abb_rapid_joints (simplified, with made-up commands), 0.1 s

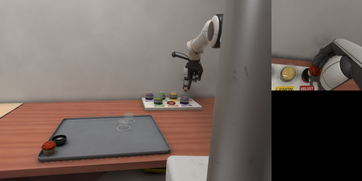R joints 3 64 38 -21 46 11, 956 -47 900, 7 9 -99, 94 -34 4, 30, tips 22 41 176, 34 93 178, 9 93 178, -14 59 84, -31 58 76. Torso joints 491. Base. Camera -215 249 1143, 97 2 -22, 3 -100 0
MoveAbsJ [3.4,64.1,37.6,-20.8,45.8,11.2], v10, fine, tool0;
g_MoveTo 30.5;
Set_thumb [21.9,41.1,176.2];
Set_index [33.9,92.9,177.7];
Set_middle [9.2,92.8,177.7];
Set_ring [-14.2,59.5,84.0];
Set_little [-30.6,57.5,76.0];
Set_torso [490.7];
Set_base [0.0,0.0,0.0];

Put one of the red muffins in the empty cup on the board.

MoveAbsJ [3.1,65.2,37.5,-22.2,44.0,13.5], v100, fine, tool0;
g_MoveTo 15.9;
Set_thumb [22.4,43.9,175.7];
Set_index [33.6,90.6,177.1];
Set_middle [9.1,92.3,176.9];
Set_ring [-14.4,59.8,83.6];
Set_little [-29.9,57.1,76.6];
Set_base [0.0,0.1,0.0];
